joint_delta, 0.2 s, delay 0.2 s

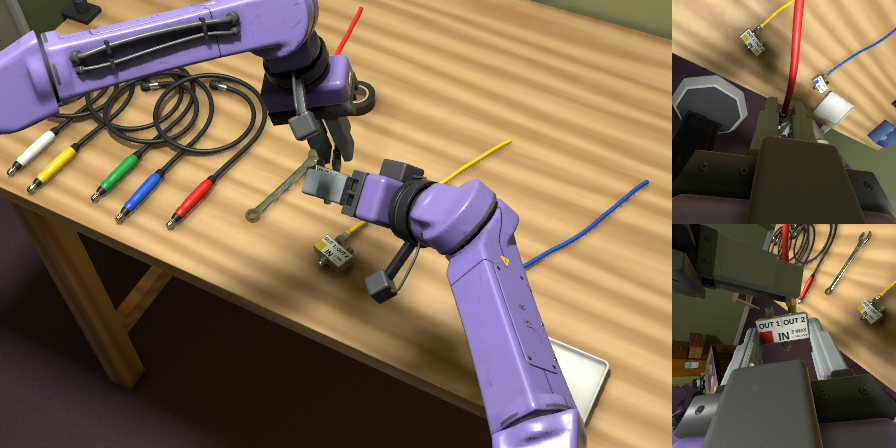R joints 107 32 76 82 148 50 152, 575 45 1053, 4 91 -41, 61 -35 -71, 54. L joints 137 6 37 61 2 -87 86, 619 80 1063, 14 -16 -98, 53 -82 21, 17. Torso joints 661. Camera 91 -438 1865, 43 44 -79, 63 -77 -8

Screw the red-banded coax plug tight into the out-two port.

R500501500501500499499490 L473449488428540398558500
